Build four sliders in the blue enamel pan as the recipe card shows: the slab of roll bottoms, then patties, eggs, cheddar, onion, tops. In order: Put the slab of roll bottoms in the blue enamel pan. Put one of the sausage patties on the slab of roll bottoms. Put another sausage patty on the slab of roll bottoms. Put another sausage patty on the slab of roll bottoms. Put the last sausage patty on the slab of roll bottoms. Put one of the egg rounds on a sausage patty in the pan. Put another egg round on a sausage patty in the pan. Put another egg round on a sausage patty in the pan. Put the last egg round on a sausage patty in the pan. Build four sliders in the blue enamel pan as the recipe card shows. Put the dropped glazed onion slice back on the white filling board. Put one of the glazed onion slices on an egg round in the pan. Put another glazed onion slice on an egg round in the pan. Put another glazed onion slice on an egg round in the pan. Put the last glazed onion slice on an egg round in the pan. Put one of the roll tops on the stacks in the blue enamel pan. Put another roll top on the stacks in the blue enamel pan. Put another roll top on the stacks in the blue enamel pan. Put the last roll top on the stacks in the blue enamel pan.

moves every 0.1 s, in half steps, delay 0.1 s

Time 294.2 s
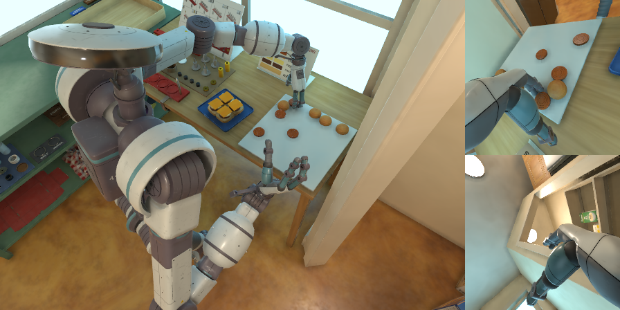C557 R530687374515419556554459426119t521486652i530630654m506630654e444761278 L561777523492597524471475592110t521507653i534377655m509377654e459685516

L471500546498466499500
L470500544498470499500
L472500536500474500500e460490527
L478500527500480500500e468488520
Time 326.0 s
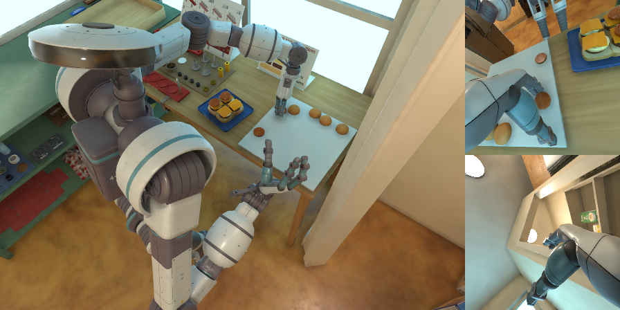C557 R530687374515419556554459426119t521486652i530630654m506630654e444761279 L550777511508597522534476591110t521507653i533377655m509377655e454683520

L526500559502498499500
L522500559502482499500
L513500559502472501500
L510500556502468501500
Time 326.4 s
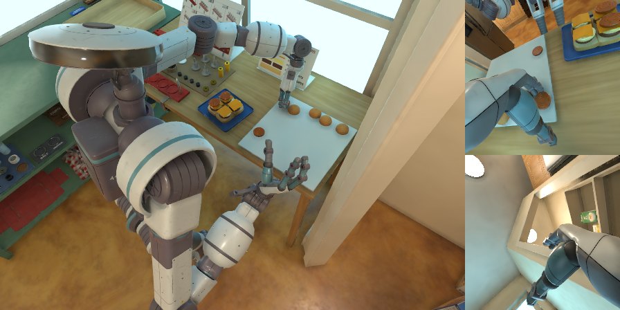C557 R530687374515419556554459426119t521486652i530630654m506630654e444761279 L555777524507597522530476592110t521507653i533377655m509377655e460684515

L507500552502470499500
L505500545502474499500
L502500533502482501500
L500500525500490500500
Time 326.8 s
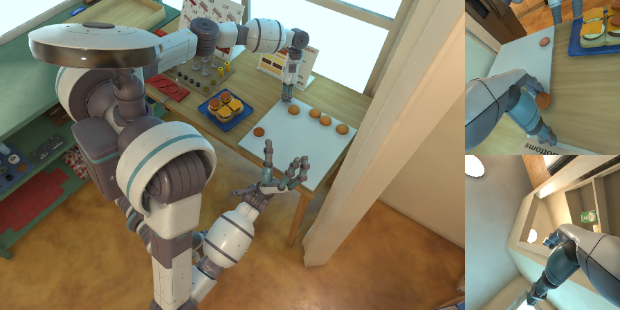C557 R530687374515419556554459426119t521486652i530630654m506630654e444761279 L556777534502597524510476597110t521507653i533377655m509377655e462686513

L501500513501496498500
hold
hold
hold
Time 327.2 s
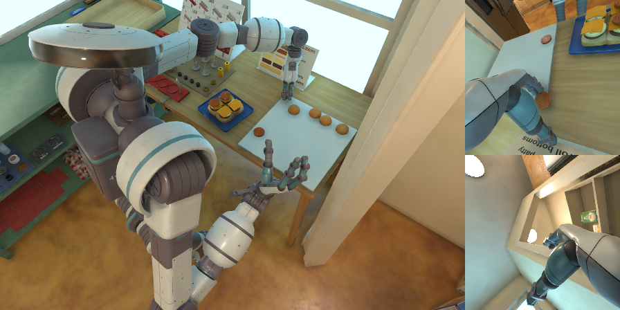C557 R530687374515419556554459426119t521486652i530630654m506630654e444761279 L556777537502597524507476597110t521507653i533377655m509377655e462686513

L498500493500496500500t500497500i500503500m500503500
L497498487498488499500t501496501i500502501m500502500e484492512
L495498486496468501500t500499500i500501500m500501500e474494522
L494498492494450500500t500498500i500503500m500503500e459500529
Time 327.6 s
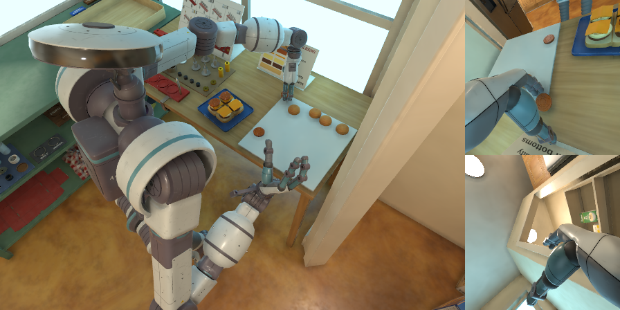C557 R530687374515419556554459426119t521486652i530630654m506630654e444761279 L556776535500597524500476597105t521504654i533379655m509378655e461685514

L491506494490438497500t500498500m500504500e445508535
L495502495491434496500t500496500i500504500m500504500e436504539
L495502495491432496500i500504500m500505500
L496506493491432494500t500496500i500504500m500505500
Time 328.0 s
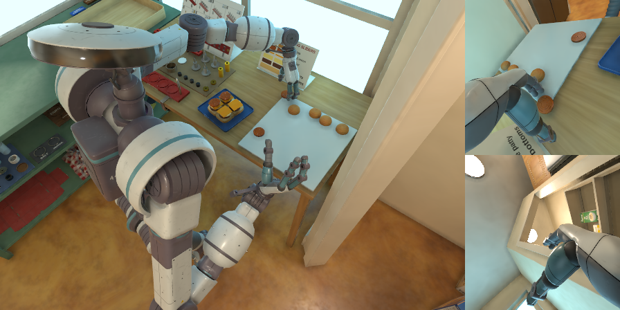C557 R530687374515419556554459426119t521486652i530630654m506630654e444761278 L554777533492598517457481588098t521501654i533383655m509382655e451685521

L499502496492432492500t500494500i500504500m500505500e428494537
L499502496492432492500t500496500i500505500m500505500
L500504494494432490500t500495500m500505500
L502504494496432491500i500505500m500505500e447474527
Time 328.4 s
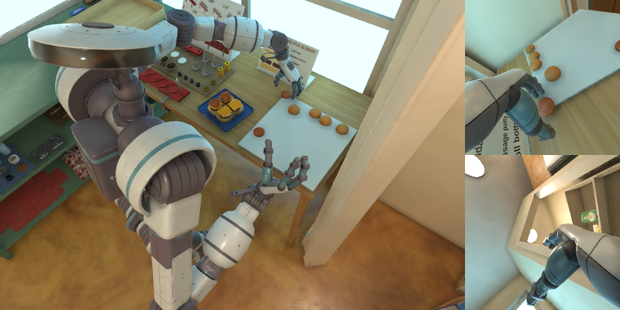C557 R530687374515419556554459426119t521486652i530630654m506630654e444761278 L554778531490599507419487557087t521496654i533388655m509389655e437685528

L503502495496438491500t500494500i500504500m500505500e465458522
L503502497498446491500t500498500i500504500m500505500e483448516
L501504498498450491500t500496500i500504500m500505500
L501504498500454494500t500494500i500504500m500505500
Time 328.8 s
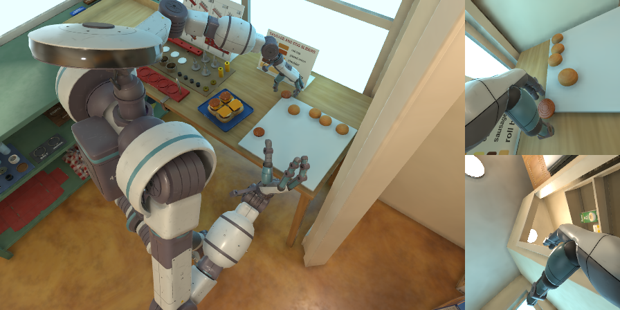C557 R530687374515419556554459426119t521486652i530630654m506630654e444761279 L555779530494600502402493517077t521491654i533393655m509395655e430676533

L501504498499456496500t500498500i500504500e491488504
L502502499500458494500t500498500i500504500m500504500e485514502
L502506501501462496500t500498500i500504500
L504510501501470496500
